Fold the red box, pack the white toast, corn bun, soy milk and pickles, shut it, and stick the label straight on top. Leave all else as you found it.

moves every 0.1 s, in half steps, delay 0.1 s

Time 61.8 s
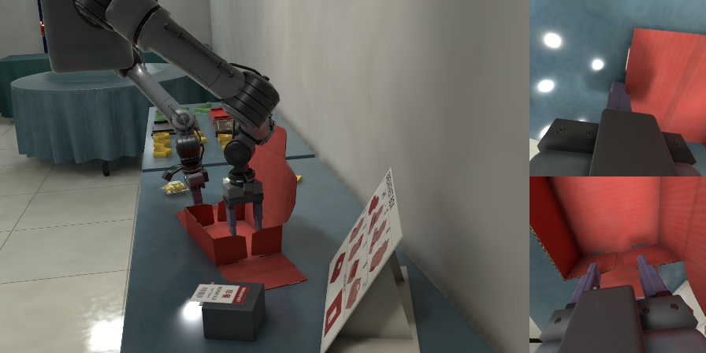C518 R480655624501600500592499539062e490556557 L437674727514598513534508406000e381551748

L502492489506484477500
L501494488500474490500e493500500
L502490489495484494500
L507484490493496495500
hold
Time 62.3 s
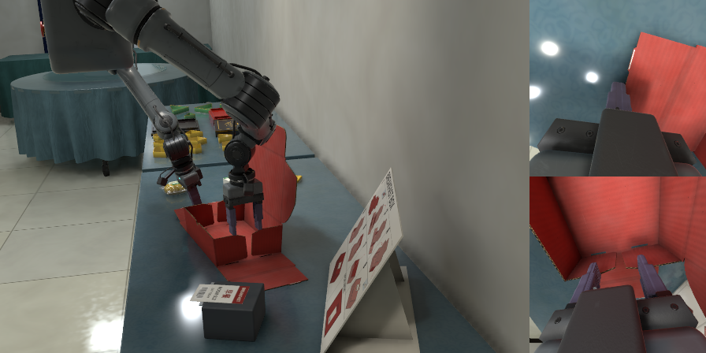C518 R480655624501600500592499539062e490556557 L437672726522596517546505412000e377549749

L506496492497502498500
hold
hold
L507488490489502505500
L509474487481506514500
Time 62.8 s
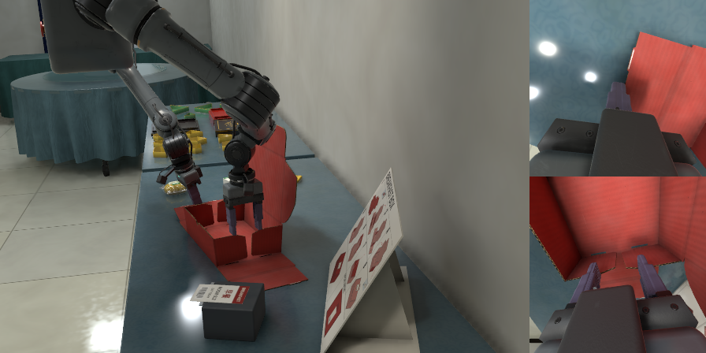C518 R480655624501600500592499539062e490556557 L437670725521597514545503411000e377548750

L515462481477508516500
L517456473474508516500
L517464468475506512500
L517478468477504506500
L516484467476504503500
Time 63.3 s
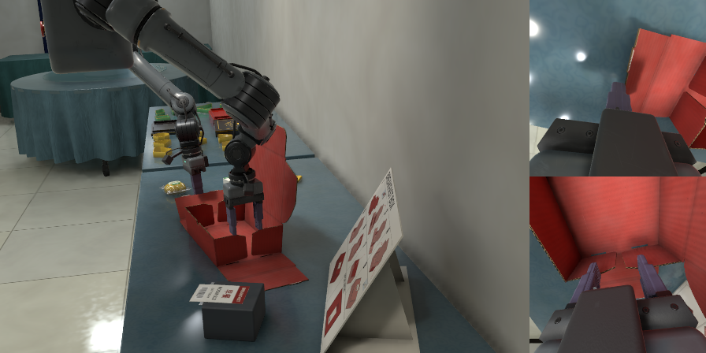C518 R480655625501600500592499539062e490556557 L439662721509599495540492409000e380545752

L517486465476502500500
L518492459472502495500
L522504454467502487500
L520524458469500486500
L514538466474500489520
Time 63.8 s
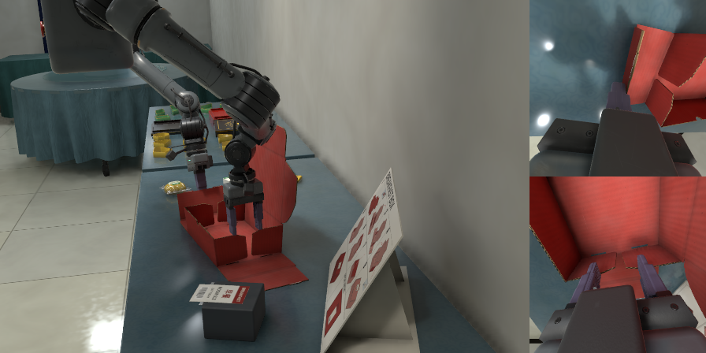C518 R480655625501600500592499539062e490556557 L444660711513594470537467413000e381545752

L511516474475500490500
L506492477478500490540
L504478481480500491540
L503478475483500493540
L506482467486500495540
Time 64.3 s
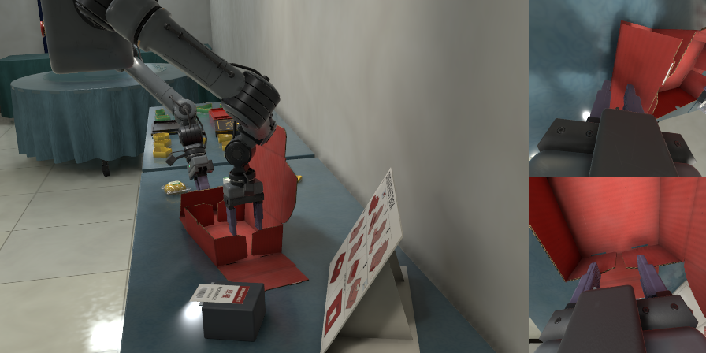C518 R480655625501600500592499539062e490556557 L446660705522584450533445423039e380548750

L508486457489502498531
L512490447494502498500
L514494441e513512492
L513496443502500501496
L513496446503500502488
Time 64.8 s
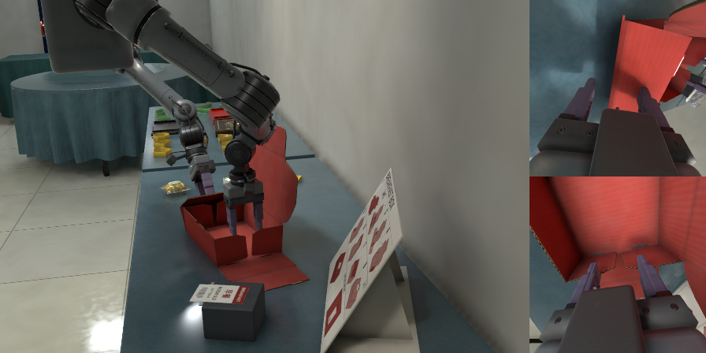C518 R480655625501600500592499540062e490556557 L450657691523581446532441426070e381550748

L510498454505502503500
L507500461506502502500
L504500466508500503500
L504500469508500506500
L504502473509500504500
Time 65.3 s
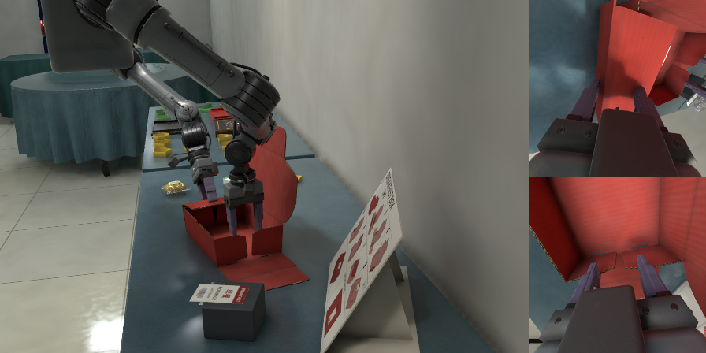C518 R480655625501600500592499539062e490556557 L452656681521584451533446422058e384555746

L501506481513500506500
L496514488522502510500
L496522492530502513503
L495528494534500514500
L493532495536500515500
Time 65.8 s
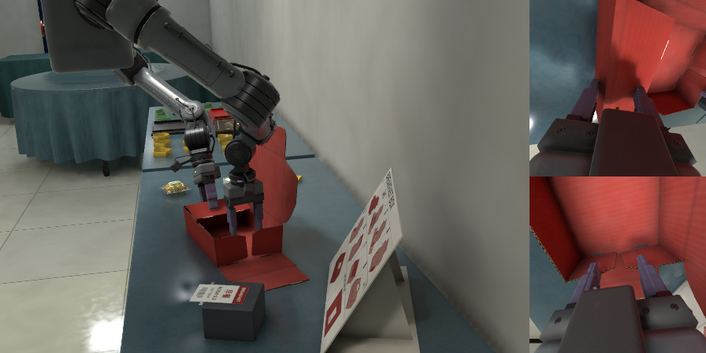C518 R480655625501600500592499539062e490556557 L452660677514593467536464414058e389558742

L492534497533500516497
L494532501530500513493
L495532504525500510500e540524467
L497532505520500509485
L497530508515500506500
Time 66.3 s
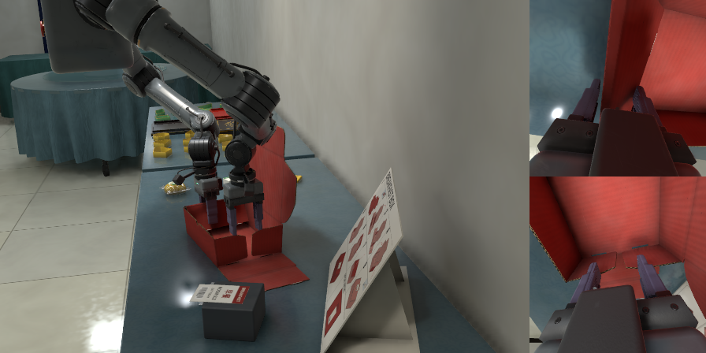C518 R480655624501600500592499539061e490556557 L451669677502600495539495408046e401568731

L496526509511500502488
L497520515510500492500
L502510511509500480490
L501500516511500476491
L504494519516500477500
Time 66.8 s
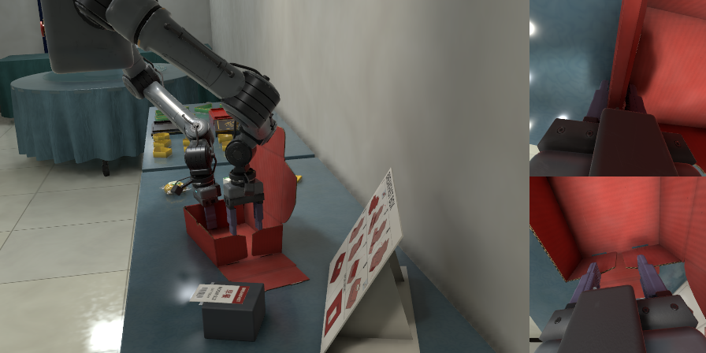C518 R480655624501600500592499539062e490556557 L451672680511599503539499408029e400568731

L506492526520500478500
L506490531523498477500
L500490532520498478500
L497490529518498478500e523480516
L493494527514498487500
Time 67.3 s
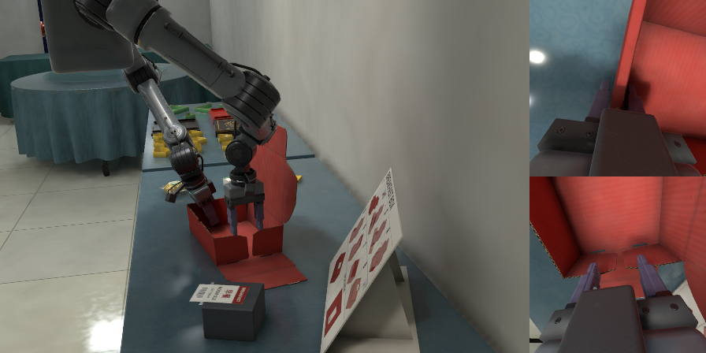C518 R481655624501600500592499539062e490556557 L453670684531593518541504409027e398564736

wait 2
L494500513
hold
L491500516
L490500518
L492502519
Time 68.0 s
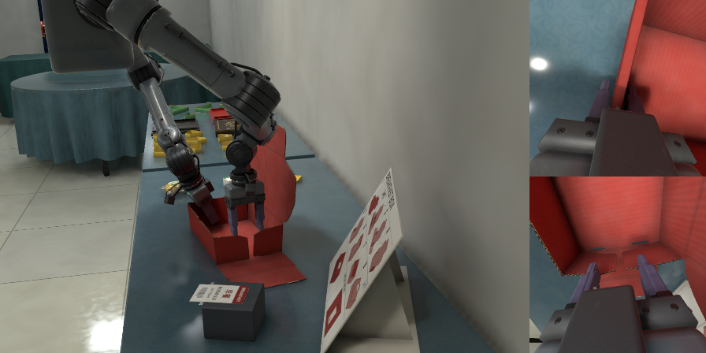C518 R481655624501600500592499539063e490556557 L453670685535591521541505409027e401563737

hold
L493506517
L496508517
L497510515
L498514513
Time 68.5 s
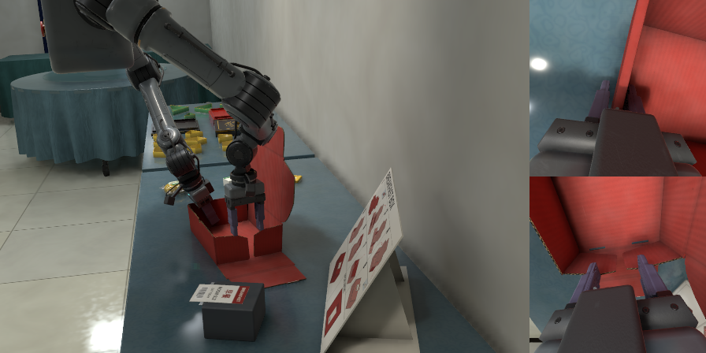C518 R481655624501600500592499539062e490556557 L453671686535591521541505409027e401563737

L500518514
L503522514
L504526515
L506530516
L507532517
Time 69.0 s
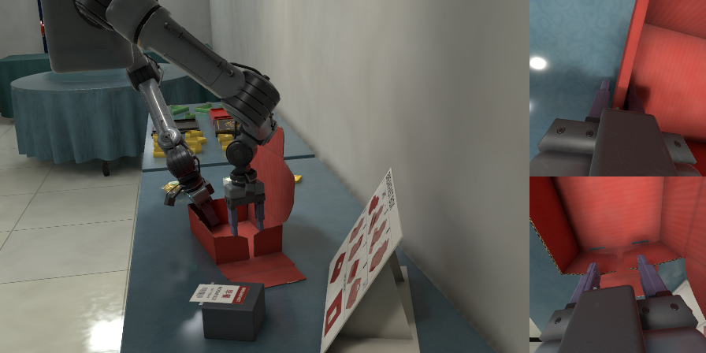C518 R481655624501600499592499539062e490556557 L453672686534592520541504409027e400563736

L511536520
hold
L511532520
R500500500500500500500 L502500501500500500500
hold
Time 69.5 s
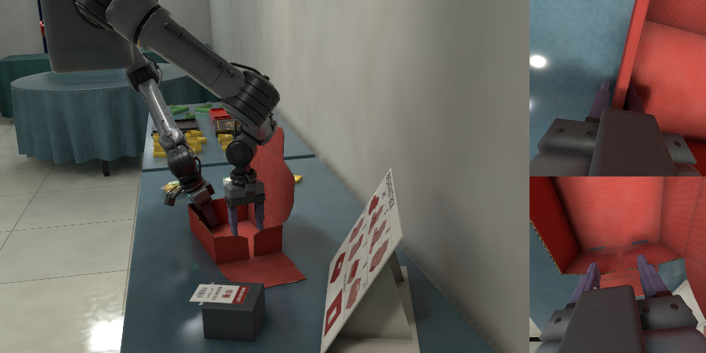C518 R481655624501600499592499539062e490556557 L452672685533593519540504409027e400564736

hold
hold
hold
L505498503501504491500
L507494505499508484482
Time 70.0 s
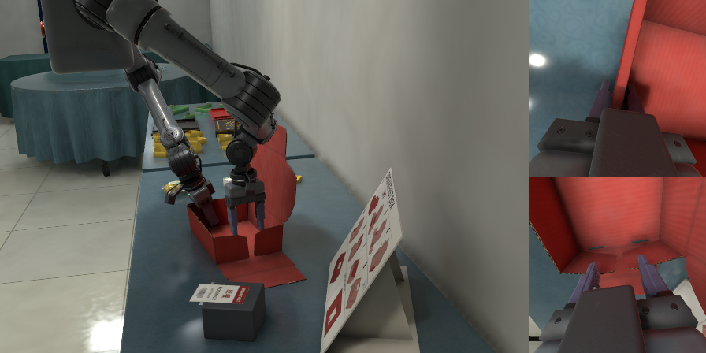C518 R481655624501600499592499539064e490556557 L452672685532593518540504408026e399564736

L505496506499506487500
L502498504
hold
hold
hold
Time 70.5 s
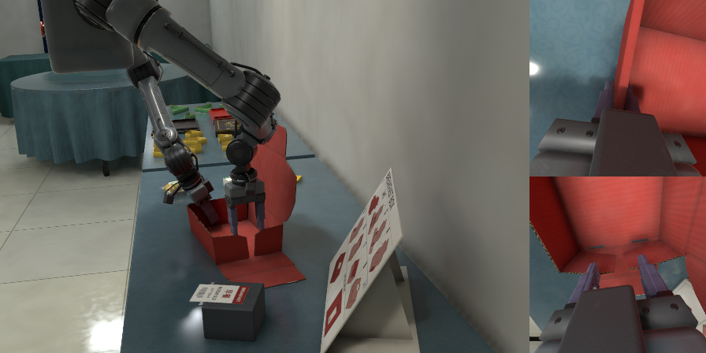C518 R481655624501600499592499539064e490556557 L453670686539591515536500407013e400561739

hold
L501502498501500498495
hold
L501502498501500498504
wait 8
L500506500500498500507
L500512500
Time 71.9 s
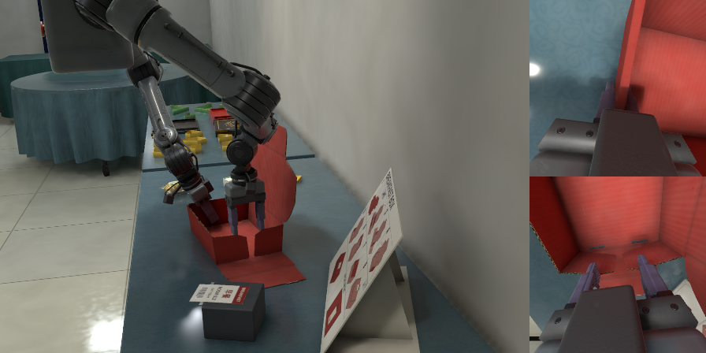C518 R481655624501600499592500539064e490556557 L453670686539591515536500407013e400561738

L500518500
L503522499503500499507
L504526501
L506530502501498498507
L508532503
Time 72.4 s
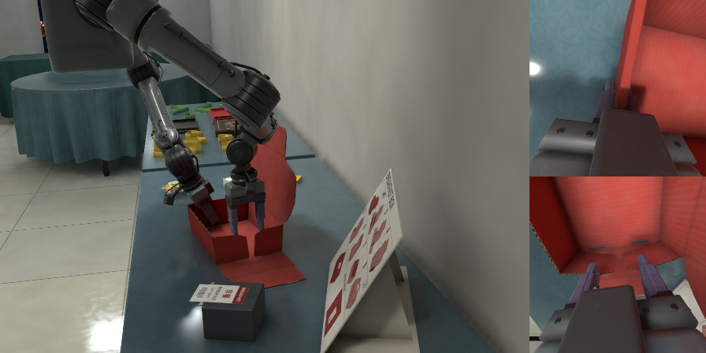C518 R481655624501600499592500539064e490556557 L453671686538591515536500407014e400562738

L509536504e517512483
L509538504
L512538504
hold
hold
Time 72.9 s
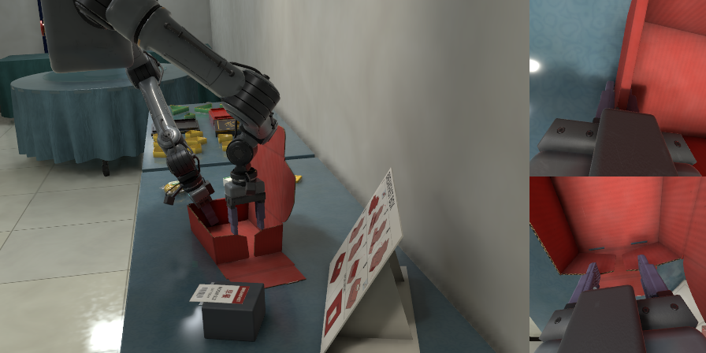C518 R481655625501600499592499539063e490556557 L453672686536592514536500407014e401562737

L511532505
L509526504
L508520503
L508514503
L506510502
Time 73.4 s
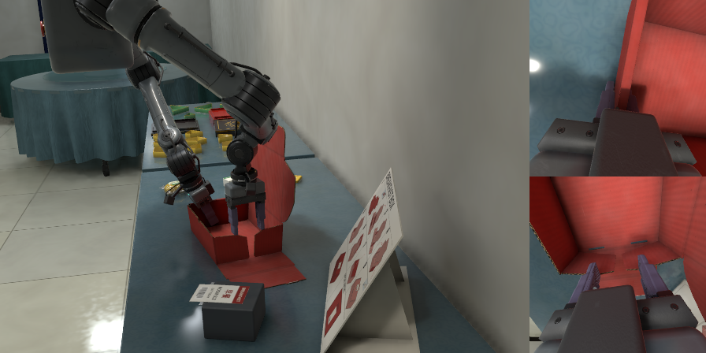C518 R481655624501600499592499539064e490556557 L453672686536592514536500407014e400562738

L506506502
L504506501503500492500
hold
hold
R499510502502504501500 L504512501503500495490
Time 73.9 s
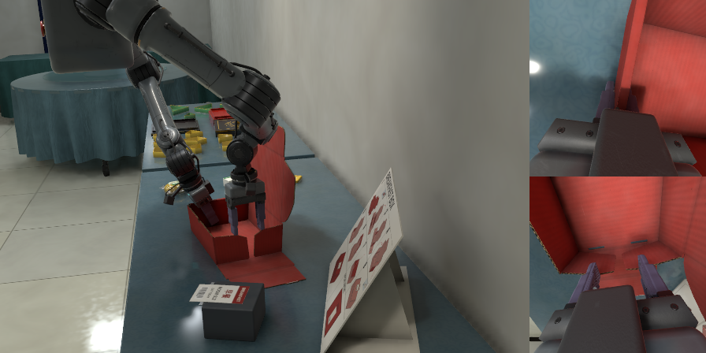C518 R481655624501600499592499539064e490556557 L453672686537592515536500407014e400562738

R501516503503508502500 L506516502
R497516508 L506518502
R495516511
R495510511 L506518502502498494500
R499502504
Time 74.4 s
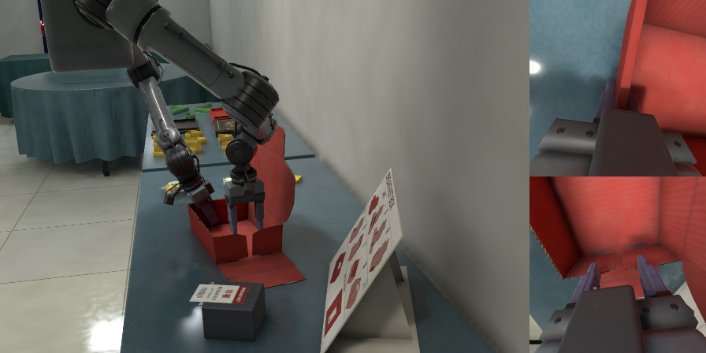C518 R480655627501600500593499536062e489557559 L453672686537592515536500407013e400562738

R501488498
R505472493501504503460
R510476478502516501460
R513490463500528500460
R511498456499534502500
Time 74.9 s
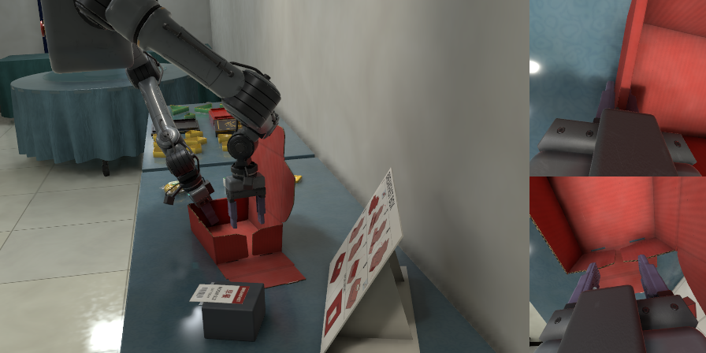C518 R482651624500600501596500528062e490555555 L453672686537592515536500407013e400562738

R514496459500536500460 L506518502
R513498456500536500460
R512498457500536500500
R514500459498536499500
R516504460498536499500
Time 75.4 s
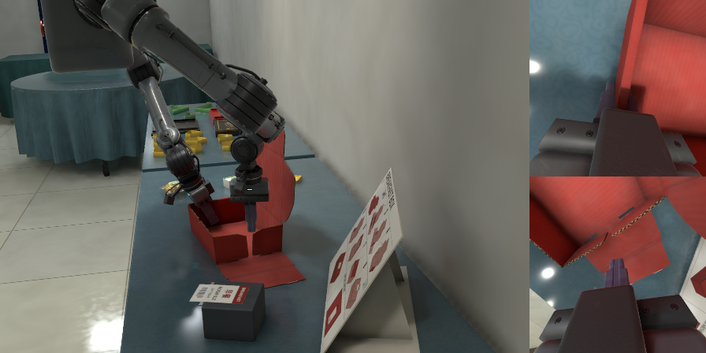C518 R485650612500600501599500490000e488555542 L453672686537592515536500407013e400562738

R514506459500536500500
R517508458500536500500e494494467
R518512459498536499500
R517514461498536499500
R516514460497536501500
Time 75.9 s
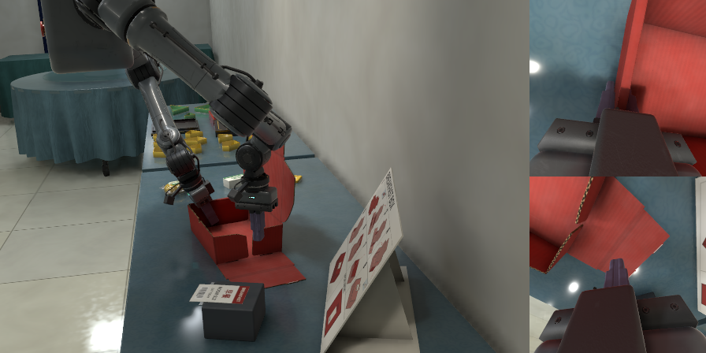C518 R490653601501600500590499456000e485554533 L453672686537592515536500407013e400562738

R518514459498536499500
R517514461498536499500
R516514460500536500500
R517514461500536500500
R517514458498534499500
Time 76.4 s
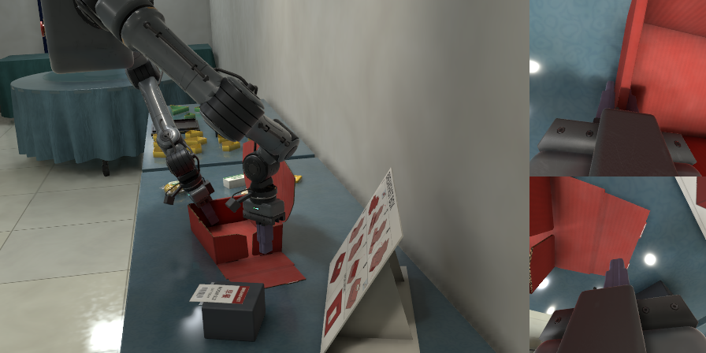C518 R494657590500600498569498428000e481554525 L453672686537592515536500407013e400562738

R517512461498534499500
R516514460498536499500
R518514459498536499500
R516512463498534499500
R510508478498520499500
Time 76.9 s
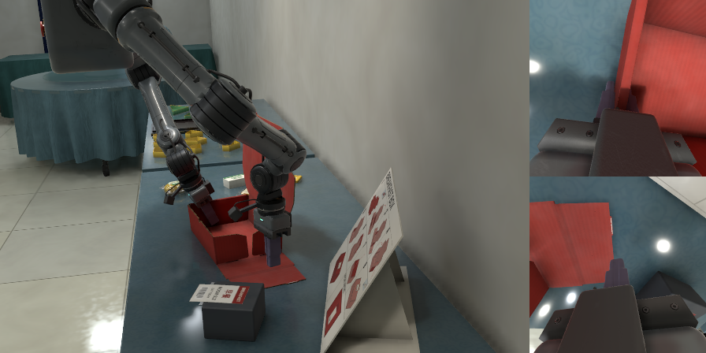C518 R499661580500600497541497409000e478554520 L453672686537592514536500407013e400562738

R501504491500506500500
R499500497
hold
hold
hold
R502534497497498501500e504510519
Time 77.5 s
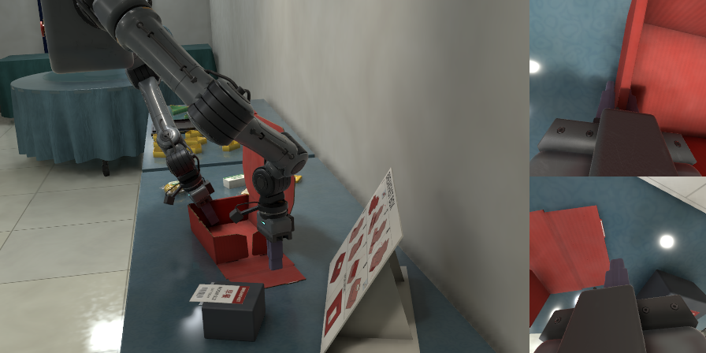C518 R499661579500600497539497408000e478554520 L453672686537592515536500407013e400562738

R503566495496496499500e502522536
R501562498496496499500
R501544498496496499500
R500526500497496498500
R498512503
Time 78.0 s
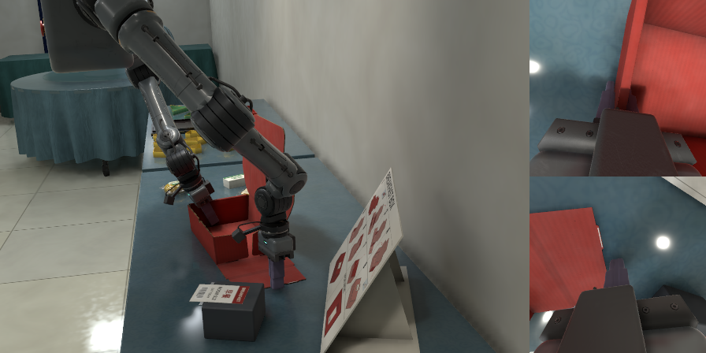C518 R499675579501600493542493410000e478560528 L453672686537592515536500407013e400562738

R498504506
R498502506
R498500506
R496500509
R497500508
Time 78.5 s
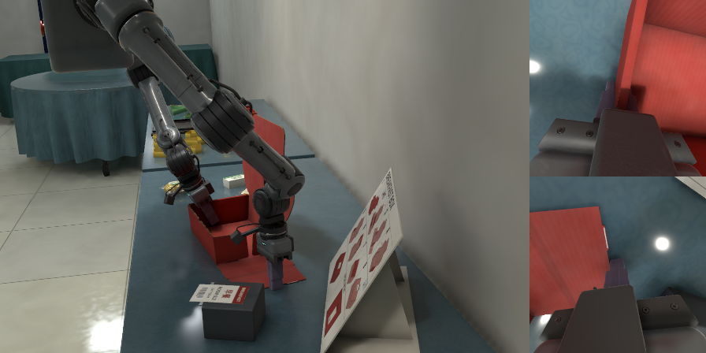C518 R498675581501600493542493410000e477560529 L453672686537592515536500407013e400562738

R498500506501500498500
R498496506507500486500
R498490506514500473500
R495490504517500468500
R494490505517502468500
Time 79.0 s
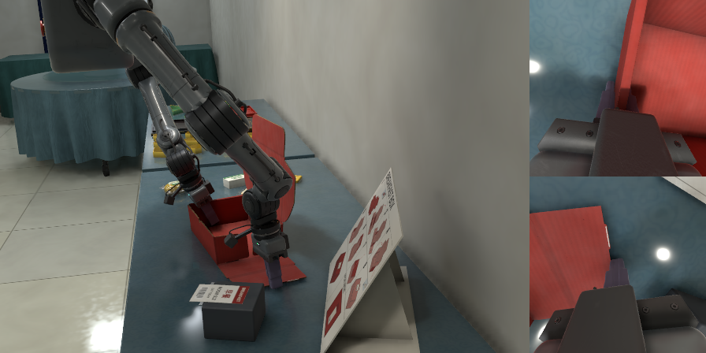C518 R499674582515599498541492409000e475560524 L453672686537592515536500407013e400562738

R492492504512516479500
R491494503509526494500
R494490505507516500500
R493486507508502503500
R494490508506498502500
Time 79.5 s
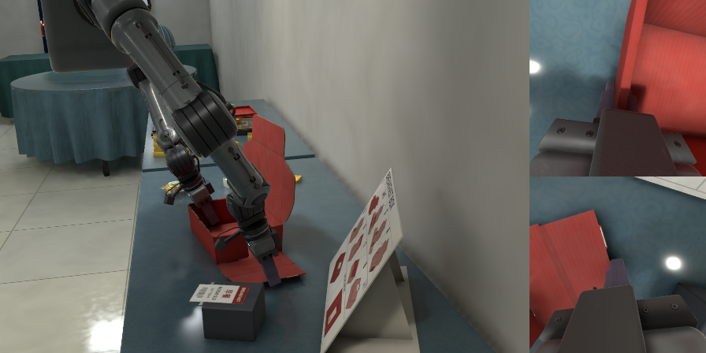C518 R498671582528596503528495404000e470558516 L453672686537592515536500407013e400562738

hold
hold
R495488507504498512500e512492501
R495476511504494522500
R492462522505490528500
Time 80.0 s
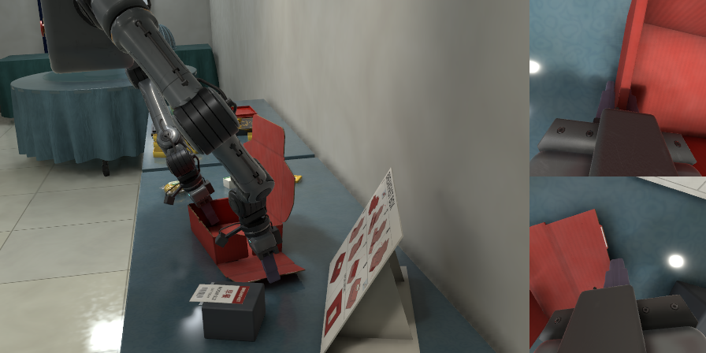C518 R498668583520598505530499405000e472556515 L453672686537592515536500407013e400562738

R488458528506490531500
R486466531509492526500
R486478531512496521500
R487484530514496519500
R486486531516498519500
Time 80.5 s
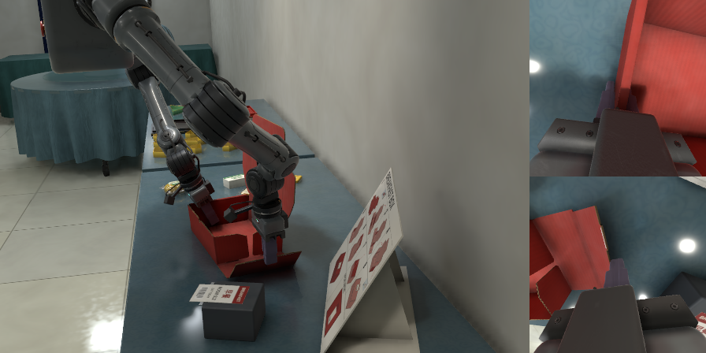C518 R495660590498599514535514407000e476554518 L453672686537592515536500407013e400562738

R484492537523498516500
R482504544530500516500
R483526539530500513500
R487536533528500509520
R489516524526500508500
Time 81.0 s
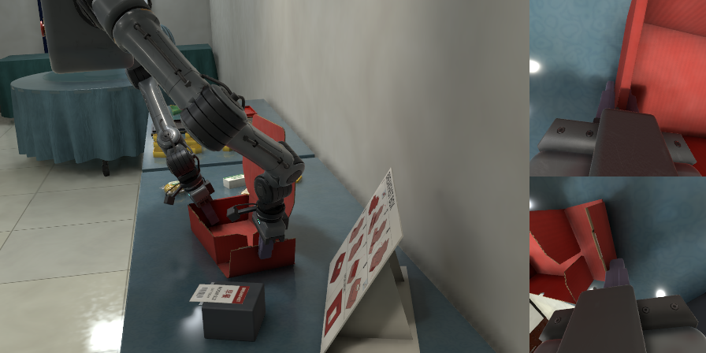C518 R491664600485592537533540414000e474558519 L453672686537592515536500407013e400562738

R491490516523500509540
R491478513520500509540
R486478517517500507540
R482482526514500505540e498498496
R476486535509500504540
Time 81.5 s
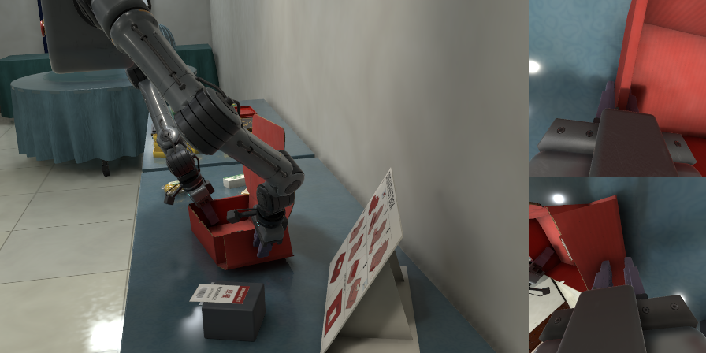C518 R489659605480583553529556423038e472557516 L453672686537592514536500407013e400562738

R474490545505500503533
R470494550502500501514
R470496550498498499500
R472496544496498499488
R476498539494500498500
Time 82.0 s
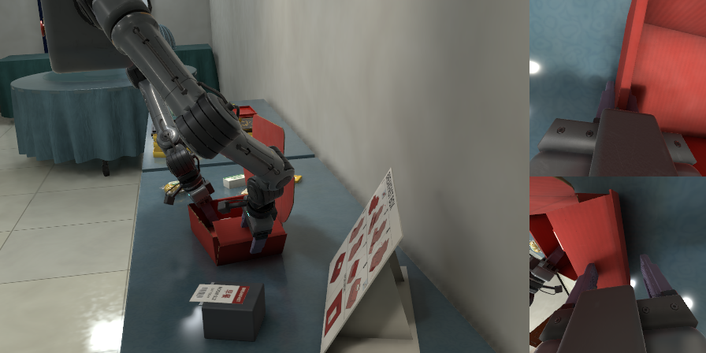C518 R482657618479581554529558424071e472561521 L453672686537592514536500407013e400562738

R478502531494500498500
R479502527492500497500
R483498525491500496500
R486500517489498495500
R488504511486498495500
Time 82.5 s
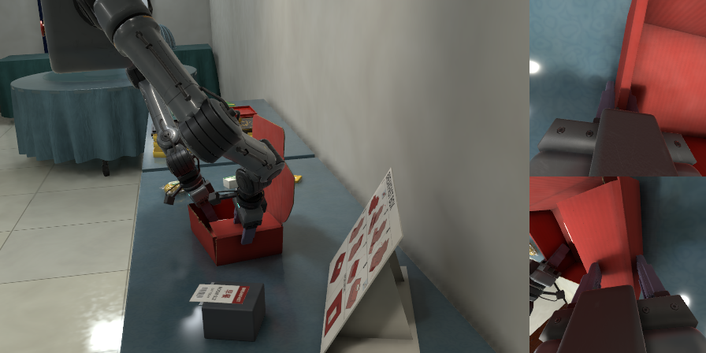C518 R477656626482586548531551420059e472564527 L453672686537592514536500407013e400562738

R489514505478500492500e514506536
R490524500469500488500e516510550
R491530499463500487500
R492530497463500487500
R493532495467500487500
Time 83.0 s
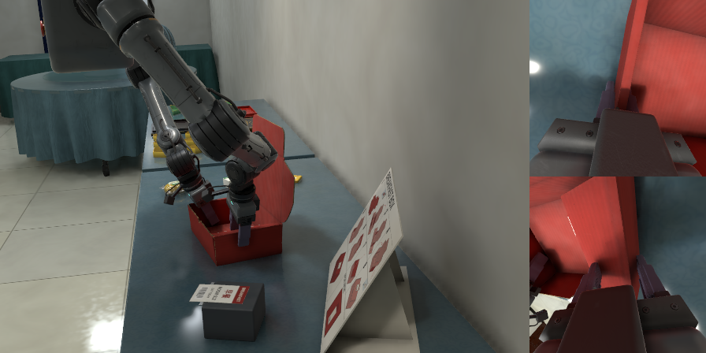C518 R475662628491597523534525409059e475568541 L453672686537592514536500407013e400562738

R495532494471500490496
R498532492474500492500
R503532492478500492488
R504530491485500494500
R505526489490500493483
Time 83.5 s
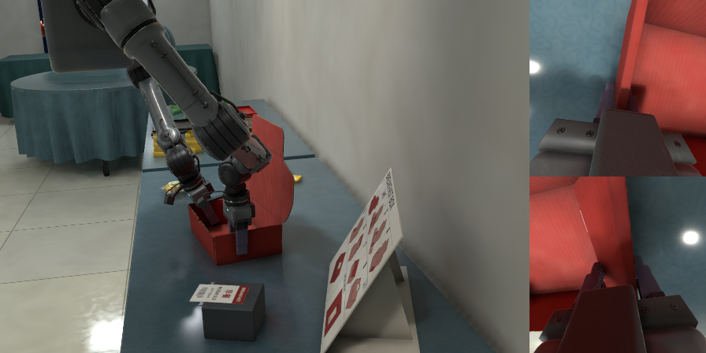C518 R474669626498600503535503406047e474571553 L453672686537592514536500407013e400562738

R507520490500500483500
R505510496510500471489
R506502492513498467500e509488455
R506496487512498465490e517482465
R509492487511500464490e521478476
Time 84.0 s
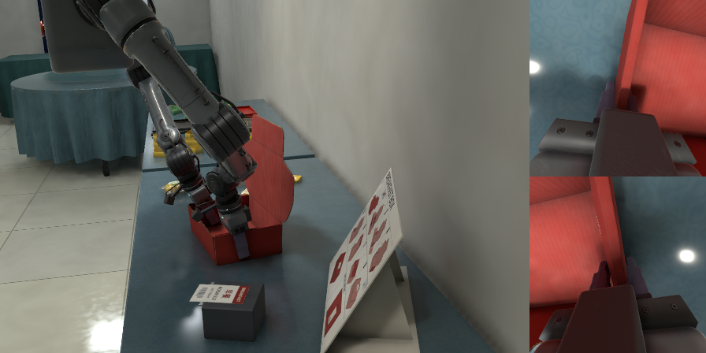C518 R477671624522597510536502407026e476569546 L453672686537592514536500407013e400562738

R507490486509502465490
R508492488504500476490
R504496491500500490491
R503498492
hold
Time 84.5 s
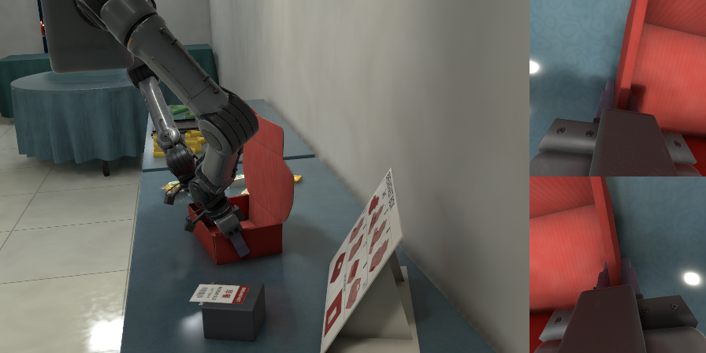C518 R478670623538592515535500406014e479566545 L453672686537592514535500407013e400562738

hold
R501504496
R501508498
R501512498500500500507
R503516499
R503522499
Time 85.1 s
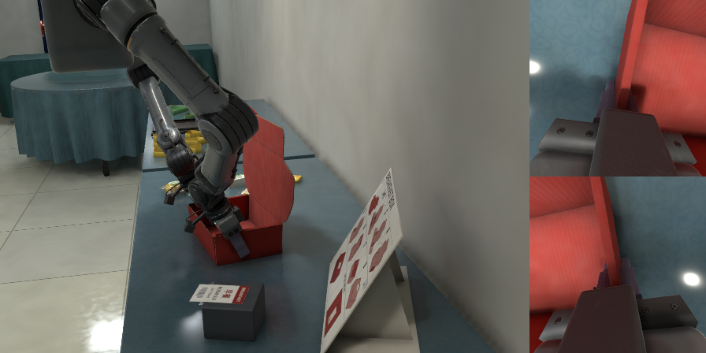C518 R478670623538591515535500406014e479566546 L453672686537592514536500407013e400562738

R506528499
R507530500500500500507
R509534501
R511534502
R511534502501500496500
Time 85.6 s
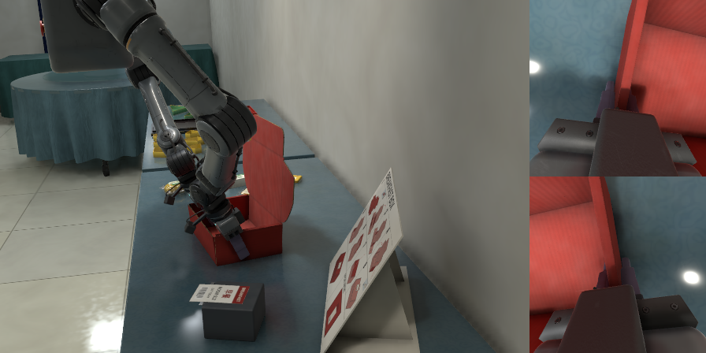C518 R478672623536592514535500406015e478567546 L453672686537592514536500407013e400562738

R502500501500500500500 L500500500500500500500
hold
R501502503 L502500501
hold
hold
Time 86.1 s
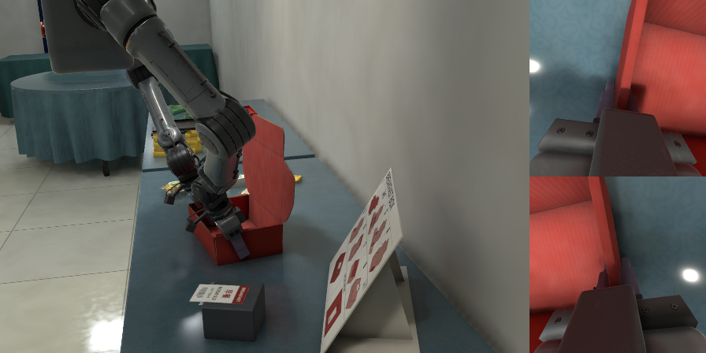C518 R478671623535593513535500406014e477567545 L453672686536592514536500407013e400562738

R504500491498502492512
R508496481496502488500
R510498478494504488500
R512500479492504490500
R505502489496502495500
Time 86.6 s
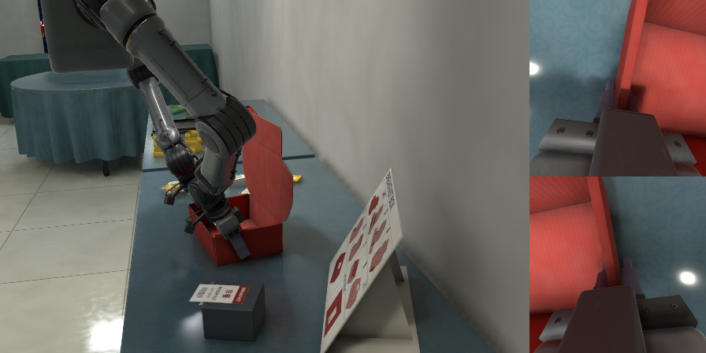C518 R479670620540591510533495406027e477567545 L454671685537592514535500406013e400562738

hold
R503506492
R503510495
R503516495
R504522498
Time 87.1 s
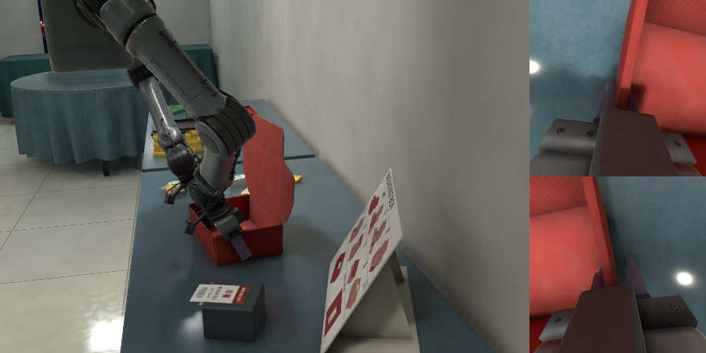C518 R479671620541591509533495406028e477567546 L454672685536592513535500406013e400562738

R506526499
R508532498e499506523
R511538498
R513542499
R499500504500500500500 L499500504500500500500
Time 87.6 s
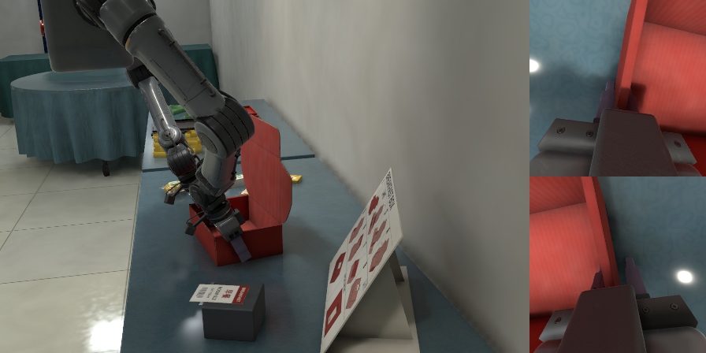C518 R478672620538592509534496406026e476567546 L453672685536592513535500406013e400561738

hold
hold
hold
hold
R503496507506500495500 L499498502501500498513
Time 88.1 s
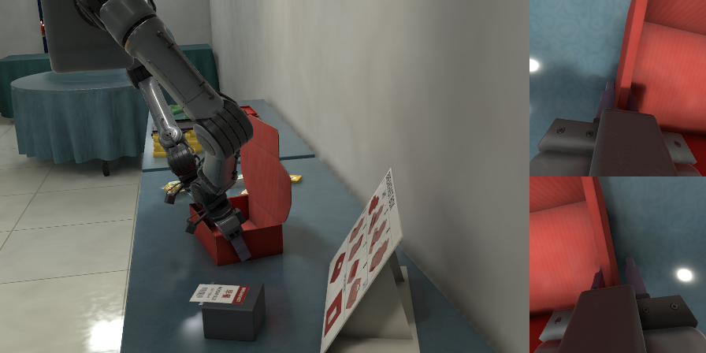C518 R478672621537592509534496406026e476568545 L453672685535593513535500406013e400562738

R502482511509500494500
R500450510504500505500e504488476 L500498500500500500500
R500420507499500519500e485498458 L503498499
R504416501494500523500e469512464 L506496499502500497500
R504424498492498522500e462526488 L509492501505500496500
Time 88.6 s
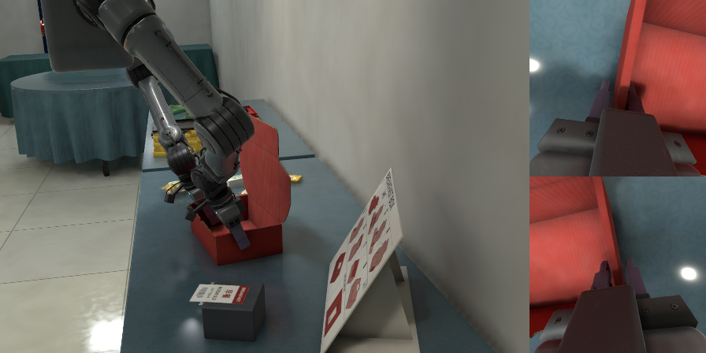C518 R478659623530595511534500406026e474567539 L454671686536592514536500407026e400561738

R509438484493494517500 L509476501503500499500
R530466450492486512500 L508446498496502509500
R545488421493478507500 L504424498489502519500e474478523
R547496418494476505500 L501420498490500522500e483486515
R541498424495478507500 L499422502492500522540e497498501
